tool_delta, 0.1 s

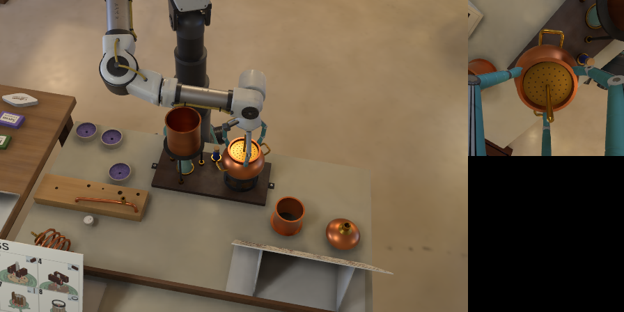R 101 1196 952, 0 100 0, -9 0 100, 94, tips 0 -51 199, 46 28 199, -47 29 199. Base. Camera 1365, 4 79 61, 100 -6 0

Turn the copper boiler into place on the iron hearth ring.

R499500498500500477485t500531495i460476491m541474491
